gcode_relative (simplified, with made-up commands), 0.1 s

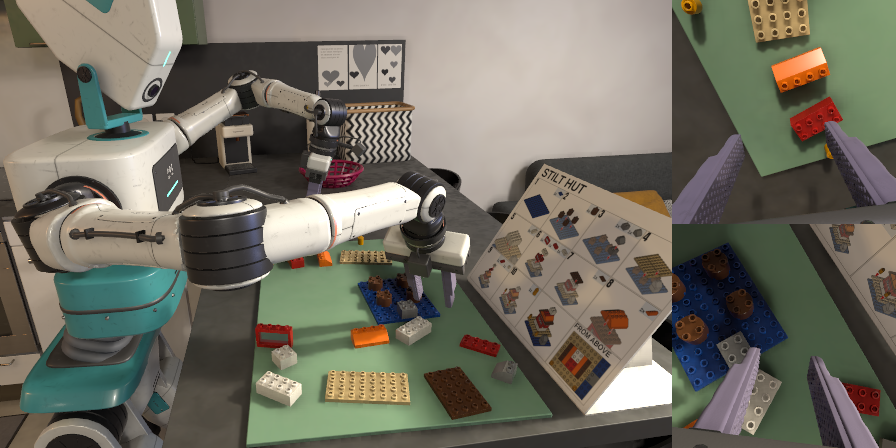R 616 -159 981, 27 40 -88, 82 -57 0, 47. L 416 198 1013, -22 4 -98, -21 -98 0, 79. Base. Camera 353 -867 1415, 11 92 -37, 99 -13 -2

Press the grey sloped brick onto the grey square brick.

T1 G91 G1 X9.1 Y-13.9 Z0.2 A-0.5 B0.5 C-8.4 S47.3
T2 G91 G1 X26.2 Y-8.7 Z-8.6 A0.1 B0.0 C-0.2 S79.3
